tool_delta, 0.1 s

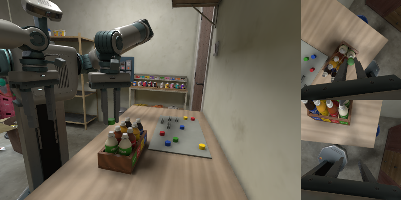R -360 201 471, 0 100 0, -22 0 -98, 60. L -132 199 493, 0 100 0, -84 0 -54, 27. Base. Camera 1180, 1 24 97, 100 -4 0

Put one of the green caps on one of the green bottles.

R500500500 L502501512500500500473 B500500500
